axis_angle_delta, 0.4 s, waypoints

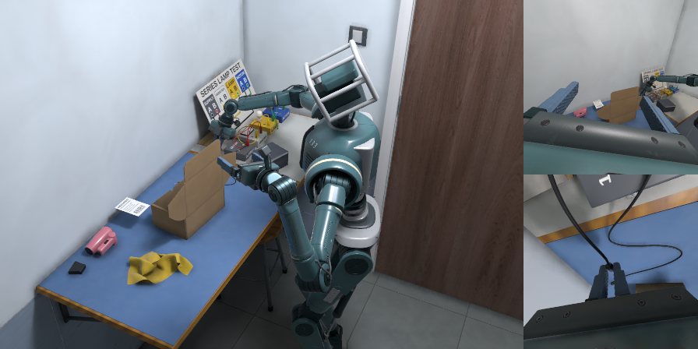R 564 -413 85, 33 30 -89, -88 44 -18, 12. L 329 337 549, 68 -73 -7, -72 -65 -25, 110. Base. Camera 95 1679 1460, 10 -81 -58, -99 -12 0

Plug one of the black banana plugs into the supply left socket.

right position: -4.6 -2.3 2.2; rotation: -0.83 0.14 0.54 26.5; gripper: 0.0
left position: 0.0 0.0 0.0
base: 0.0 0.0 0.0
